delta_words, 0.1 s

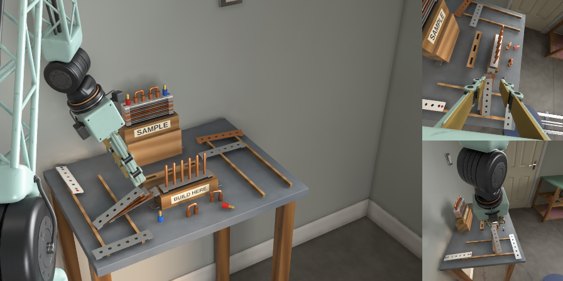R -216 857 1203, 34 93 10, 54 -10 -84, 44. Base. Camera 1795, -1 53 85, 100 1 0

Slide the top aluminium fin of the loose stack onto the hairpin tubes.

R left 5 down 10 near 2 tipaway 2 ccw 2 tipleft 1 B500500500
